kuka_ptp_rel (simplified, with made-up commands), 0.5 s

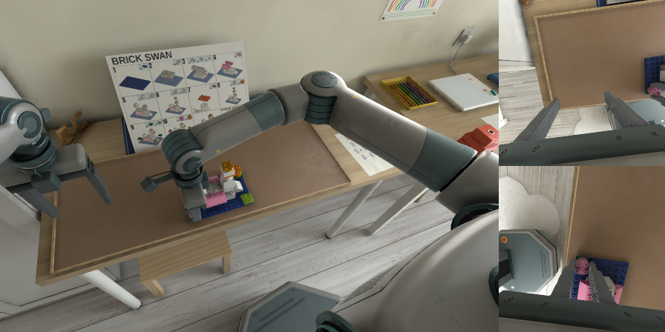R joints 87 -8 -95 86 -93 85 13, 507 185 44, 0 0 -100, 99 -15 0, 30. L joints 120 60 -123 101 103 -80 28, 586 418 154, 1 0 -100, -14 -99 0, 100. Torso joints 580. Camera 167 268 713, 49 -36 -80, -50 -86 8

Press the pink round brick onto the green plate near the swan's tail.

R: PTP_REL {A1 0.17, A2 0.13, A3 0.13, A4 0.35, A5 0.03, A6 0.03, A7 0.12}
R: GRIP(41.0)
L: PTP_REL {A1 0.05, A2 0.06, A3 -0.01, A4 0.14, A5 -0.05, A6 0.00, A7 0.10}
